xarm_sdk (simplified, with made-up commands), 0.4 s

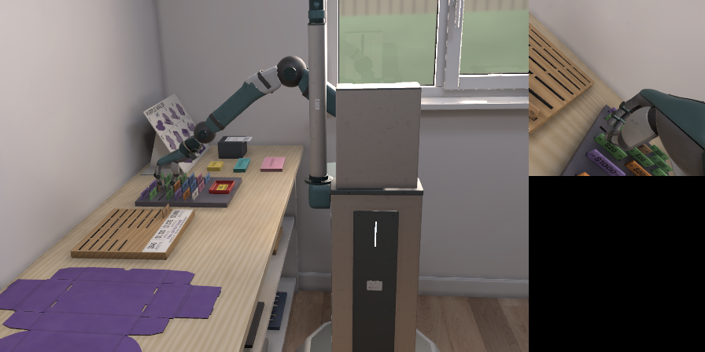R 52 707 73, 0 17 -98, 1 98 17, 9, tips 15 35 124, 24 58 126, 7 59 125. Base. Camera -1745 93 698, 94 14 -31, 13 -99 -4
arm.set_servo_cartesian([52.1, 706.9, 73.0, 170.0, -0.1, 179.5])
arm.set_gripper_position(80)
arm.move_thumb(15.4, 34.9, 124.1)
arm.move_index(24.2, 58.5, 125.7)
arm.move_middle(7.0, 59.3, 125.4)
base.move(0.0, 0.0, 0.0)

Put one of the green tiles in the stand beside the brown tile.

arm.set_servo_cartesian([51.1, 706.6, 73.2, 170.0, 0.0, 179.6])
arm.set_gripper_position(84)
arm.move_thumb(15.6, 35.0, 124.2)
arm.move_index(24.2, 58.4, 125.7)
arm.move_middle(6.9, 59.4, 125.4)
base.move(29.0, 0.0, 0.0)
